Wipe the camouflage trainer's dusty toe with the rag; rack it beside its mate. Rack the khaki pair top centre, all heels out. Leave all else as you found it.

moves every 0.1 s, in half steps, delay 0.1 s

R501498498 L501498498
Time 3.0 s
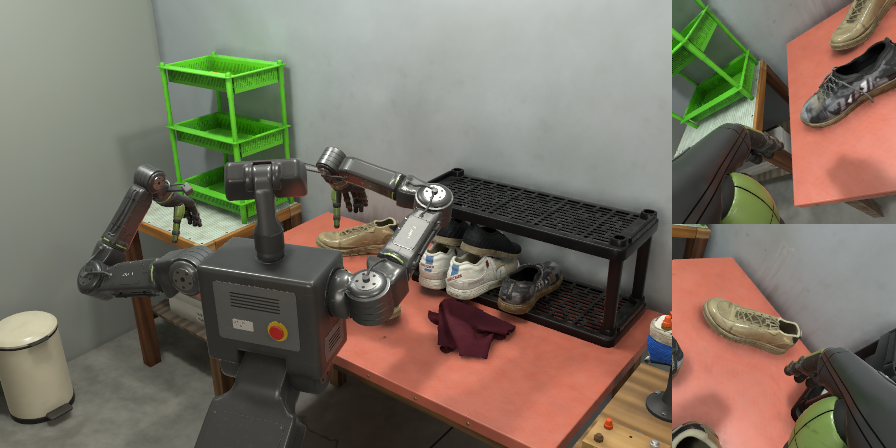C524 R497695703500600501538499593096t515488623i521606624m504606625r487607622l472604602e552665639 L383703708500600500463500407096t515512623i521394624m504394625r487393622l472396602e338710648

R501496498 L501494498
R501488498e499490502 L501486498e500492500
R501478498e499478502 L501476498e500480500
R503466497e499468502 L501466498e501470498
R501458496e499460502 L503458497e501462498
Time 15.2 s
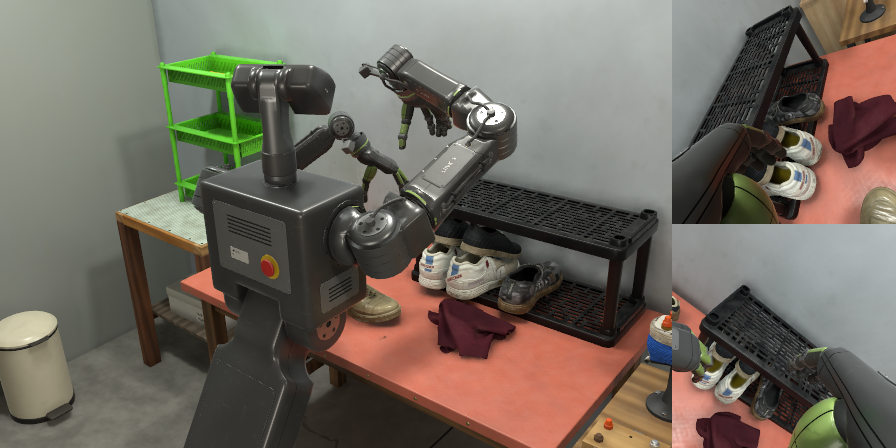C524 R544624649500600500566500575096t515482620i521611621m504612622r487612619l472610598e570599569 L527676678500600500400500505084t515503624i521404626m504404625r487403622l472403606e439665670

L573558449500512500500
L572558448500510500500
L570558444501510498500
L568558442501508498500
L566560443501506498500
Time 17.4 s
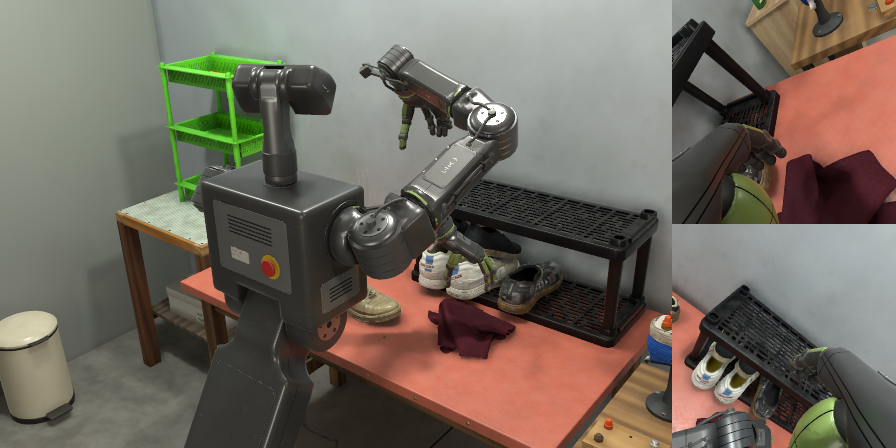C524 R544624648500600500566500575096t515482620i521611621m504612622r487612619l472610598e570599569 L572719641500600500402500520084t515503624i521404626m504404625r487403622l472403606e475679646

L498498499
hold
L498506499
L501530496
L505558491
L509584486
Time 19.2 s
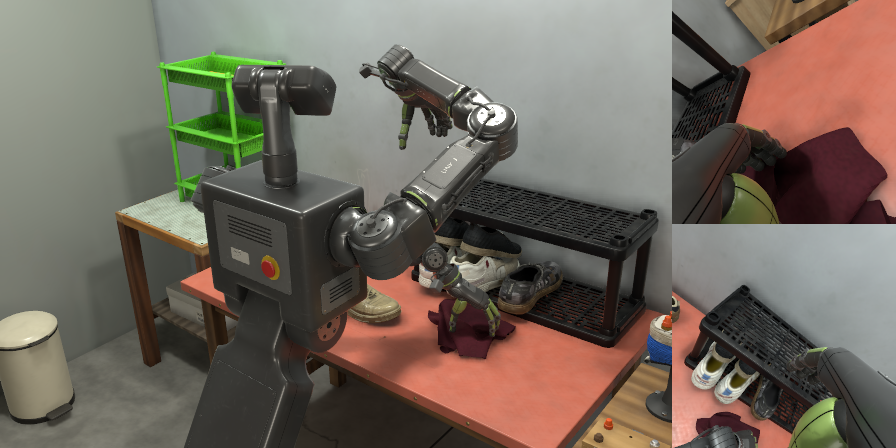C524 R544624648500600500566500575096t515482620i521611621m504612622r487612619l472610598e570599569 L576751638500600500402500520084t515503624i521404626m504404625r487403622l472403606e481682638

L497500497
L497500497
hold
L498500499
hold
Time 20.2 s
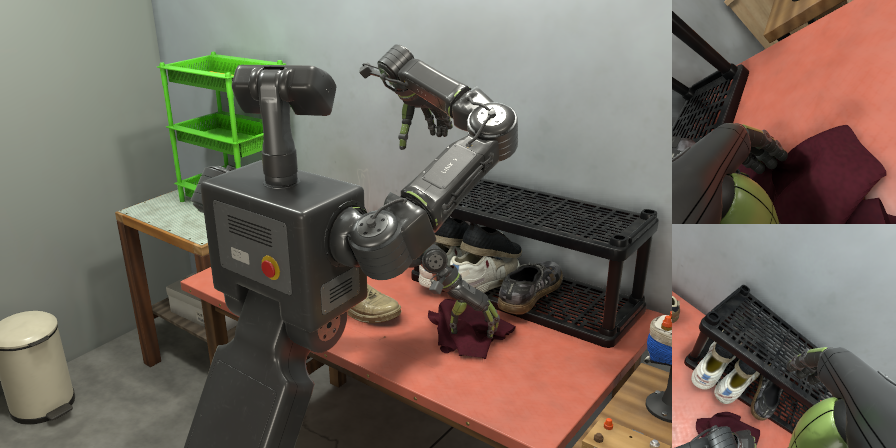C524 R544624648500600500566500575096t515482620i521611621m504612622r487612619l472610598e570599569 L576752638500600500402500520073t515497625i521409625m504410625r488408622l472420609e481682637

L498500499t500496500i500504500m500505500r500505500l500506500
L498500499t500496500i500505500m500505500r500505500l500505500
L497500497t500496500m500505500r500505500l500506500
L497500497t500496500i500505500m500505500r500505500l500505500
L497500497t500496500i500505500m500505500r500505500l500505500
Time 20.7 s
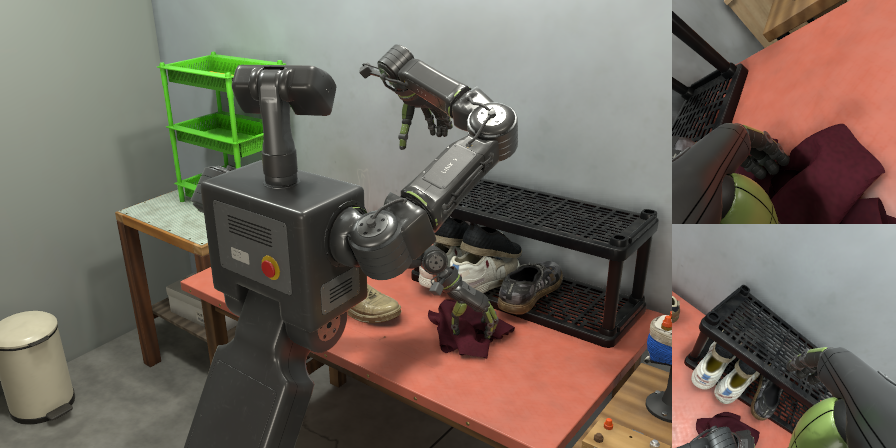C524 R544624648500600500566500575096t515482620i521611621m504612622r487612619l472610598e570599569 L576753638500600500402500520060t515491624i521416625m504418625r488416622l472430609e481682636

L497500497t500495500i500505500m500505500r500505500l500505500
L498500499t500495500i500505500m500505500r500505500l500505500
L498500499t500495500i500505500m500505500r500505500l500505500
L498500499t500495500i500505500m500505500r500505500l500505500
Lt501495500i500505500m500505500r500505500l501505500
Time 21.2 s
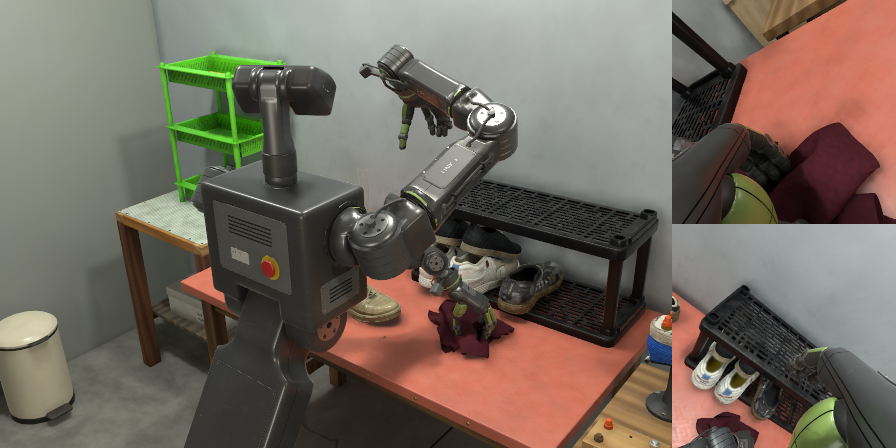C524 R544624648500600500566500575096t515482620i521611621m504612622r487612619l472610598e570599569 L576754638500600500402500520046t514486625i521424626m504426625r488424622l472438609e482682636

Lt501494500i500505500m500505500r500505500l501505500
Lt500494500i500506500m500505500r500506500l500505500
Lt500494500i500506500m500505500r500506500l500505500
L496500499t500493500i500506500m500505500r500506500l500505500
Lt500493500i500506500m500505500r500506500l500505500
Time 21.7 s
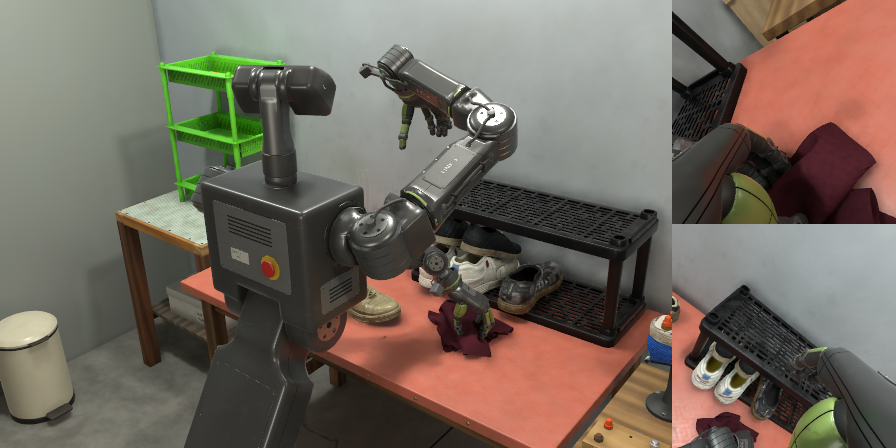C524 R544624648500600500566500575096t515482620i521611621m504612622r487612619l472610598e570599569 L576754638500600500402500520033t515481625i521432626m504434625r488433622l472446609e482682636

Lt500492500i500506500m500505500r500506500l500505500
Lt500492500i500506500m500505500r500506500l500504500
L498500499t501491500i500506500m500505500r500506500
Lt501491500i500507500m500505500r500506499
Lt500490499i500507500m500505500r500506499
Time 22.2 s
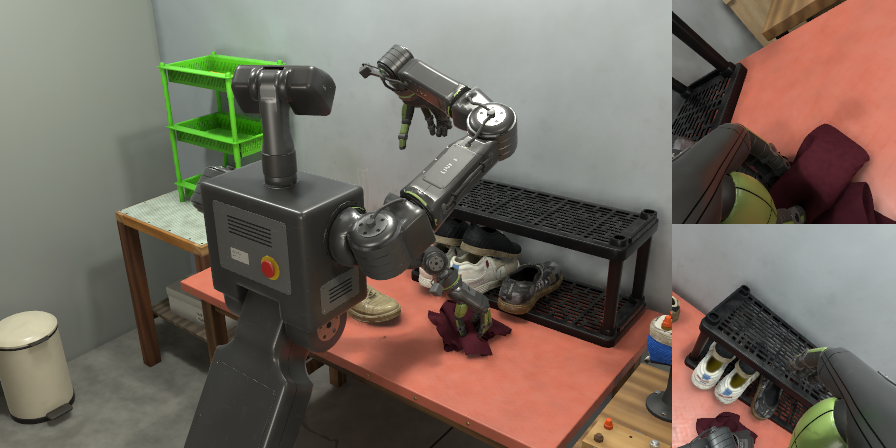C524 R544624648500600500566500575096t515482620i521611621m504612622r487612619l472610598e570599569 L576753638500600500402500520016t515473626i521441626m504442626r488442622l472451609e482682636

Lt500490499i500508499m500505500r500506500
L496500499t500490499i500508499m500506500r500505500
L496498499t501491499i500507499m500506500r500505500
Lt501496499i500506498m500506499r500506500
L498500499t501490497m500503498
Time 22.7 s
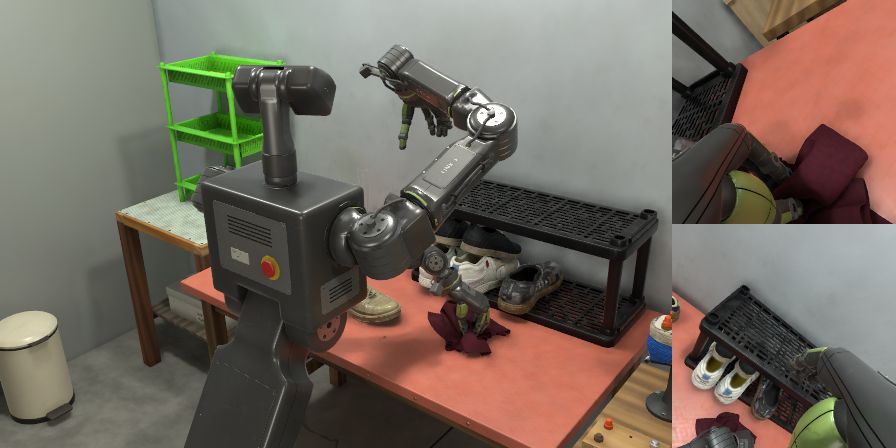C524 R544624648500600500566500575096t515482620i521611621m504612622r487612619l472610598e570599569 L576753638500600500402500520005t514468626i521449626m504448627r487450622l472451609e482682636

Lt503468487i498515493m500508495
L497500497t507451473i497525487m501513492
Lt510444463i498531482m502516490
hold
Lm502516491
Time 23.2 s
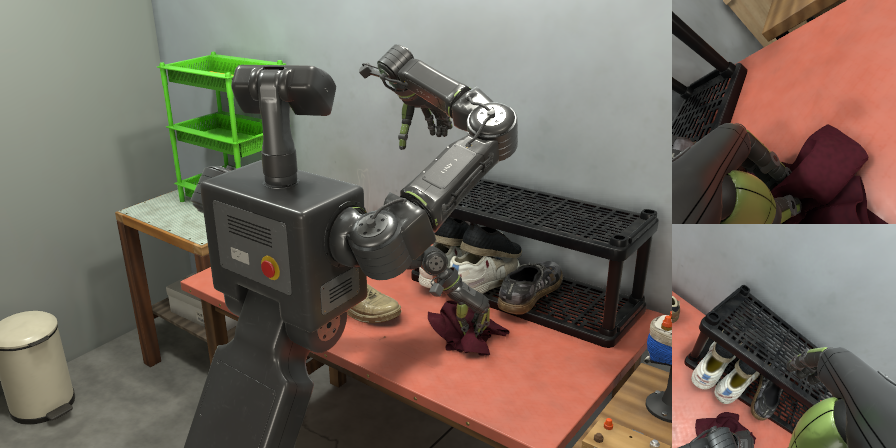C524 R544624648500600500566500575096t515482620i521611621m504612622r487612619l472610598e570599569 L576754638500600500402500520001t514465625i521448626m503449626r487452622l472451609e482682636

hold
Lt509446463i496533481m502517490
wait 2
Lt509445463m501518490
R497492497 L497492497
R497470497 L496468499e492486525
R498442499 L497440500e490468546
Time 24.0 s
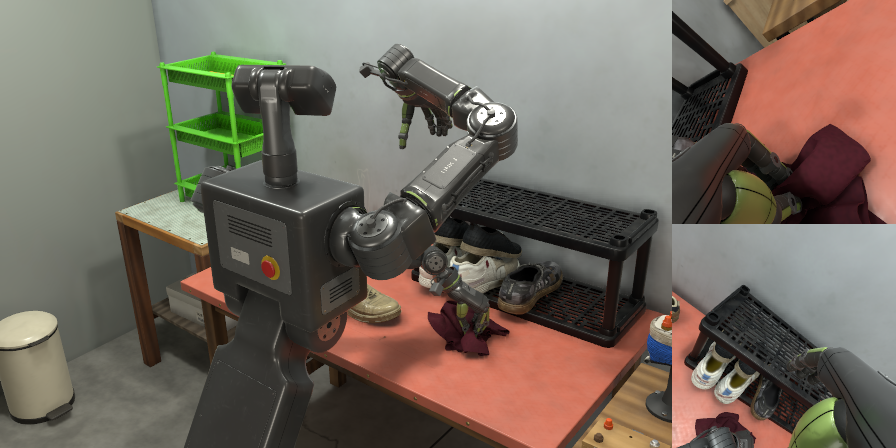C524 R544622648500600501566500575096t515482620i521611621m504612622r487612619l472610598e569598569 L576751638500600500402500520001t515465625i522448626m504449626r487452622l472451609e481682638

R496418499e468448492 L497414500e488458555
R496410499e462442492 L496398499e488458549
R497420497 L494390498e491458542
R497446497 L496390499e495456535
R500474500 L497392500
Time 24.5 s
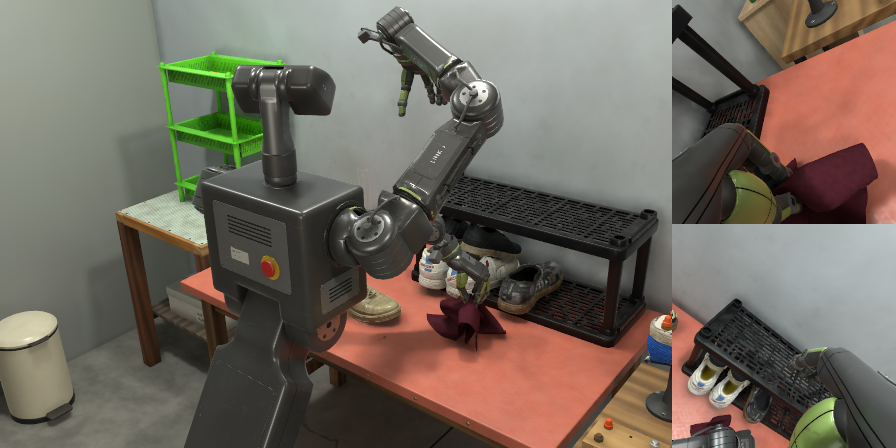C524 R544603648500600500566500575096t515482620i521611621m504612622r487612619l472610598e561587568 L575725638500600500402500520001t515465625i522448626m504449626r487452622l472451609e478670651

L500390500
R500498497 L499392502
L498390499
L497392497
R497498497 L497400497e510446513
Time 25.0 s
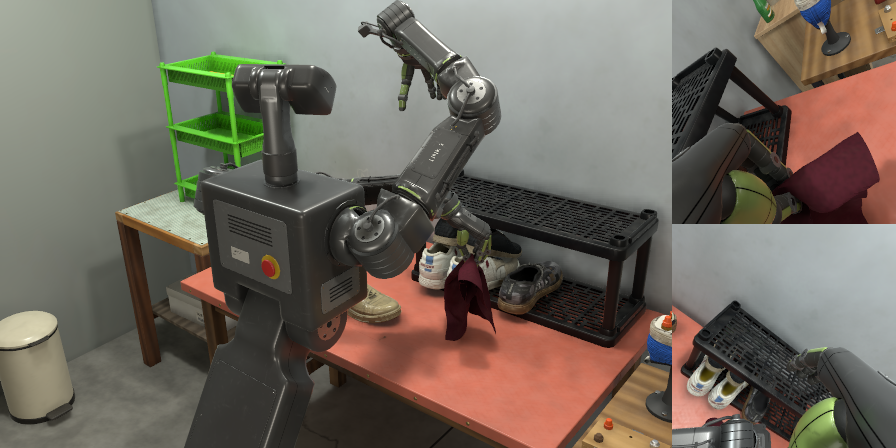C524 R544602648500600500566500575096t515482620i521611621m504612622r487612619l472610598e560586568 L575696638500600500402500520001t515465625i522448626m504449626r487452622l472451609e479658657

L497418500
L497442500
L498470499
hold
hold
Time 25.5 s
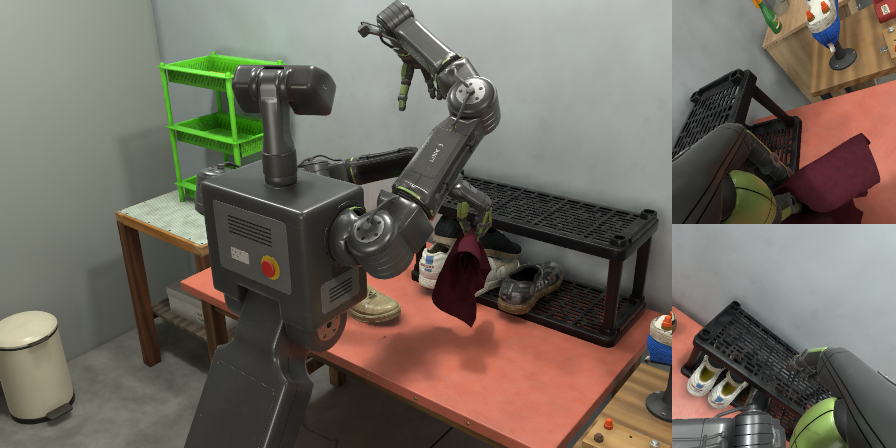C524 R544602648500600500566500575096t515482620i521611621m504612622r487612619l472610598e560586568 L575684638500600500402500520001t515465625i522448626m504449626r487452622l472451609e480651658

hold
hold
R497498500
hold
hold
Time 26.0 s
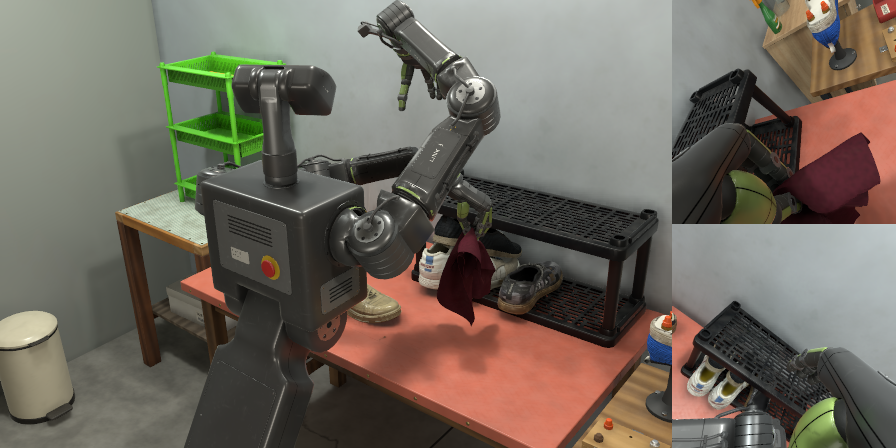C524 R544602648500600500566500575096t515482620i521611621m504612622r487612619l472610598e560586568 L575684638500600500402500520001t515465625i522448626m504449626r487452622l472451609e480651658

R497500497
hold
hold
L498496499 B501502501
B502507504
